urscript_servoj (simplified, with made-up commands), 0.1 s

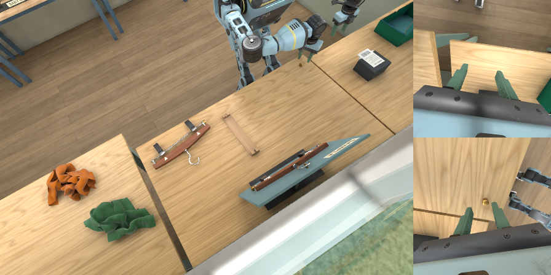R joints 120 12 -84 99 -90 96 -34, 451 14 73, 0 0 -100, -86 -51 0, 41. L joints 147 57 -108 127 104 -86 67, 406 246 108, -1 0 -100, -1 100 0, 60. Torso joints 359. Base. Camera 1126 -747 1074, -44 8 -90, 41 90 -12
right: servoj([2.0927, 0.2035, -1.4665, 1.7201, -1.5649, 1.6733, -0.5913])
right: rq_move(160)
left: servoj([2.5615, 1.0003, -1.8767, 2.2105, 1.8232, -1.4958, 1.1775])
left: rq_move(116)
set_torso([0.359])
set_base([0.000, 0.000, 0.0000])

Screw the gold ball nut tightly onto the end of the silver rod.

set_base([-0.002, 0.011, -0.0006])
